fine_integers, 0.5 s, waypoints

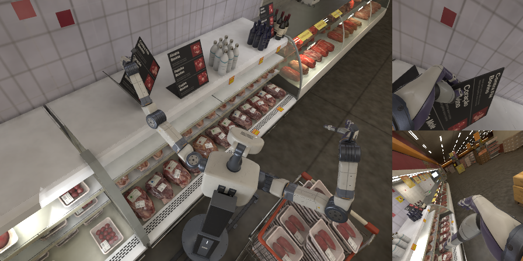R 260 -410 493, 82 42 -38, 49 -87 10, 96, tips 15 -12 123, 21 106 124, 4 106 125, -13 107 122, -28 104 102. L 500 806 387, 89 -2 -46, -5 -100 -6, 0, tips 16 -39 125, 21 -53 126, 4 -51 124, -13 -47 121, -27 -48 109. Base. Camera -631 98 1235, 63 13 -77, 29 -95 8
25980,-40951,49270,-23548,-6986,-16145,9600,1494,-1202,12307,2112,10564,12424,394,10632,12533,-1255,10667,12163,-2810,10437,10222,49999,80598,38727,-26630,1180,-16128,0,1576,-3928,12456,2114,-5339,12623,444,-5125,12391,-1276,-4734,12135,-2734,-4847,10867,0,0,0

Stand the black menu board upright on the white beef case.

25829,-41089,49226,-23539,-6979,-16156,9600,1492,-1201,12307,2112,10562,12425,393,10631,12533,-1256,10666,12164,-2811,10436,10223,49697,80321,38998,-26596,1192,-16159,0,1812,-7131,10857,1958,-3249,11632,413,-4674,12124,-1184,-4362,11961,-2778,-4917,10940,-36,15,4
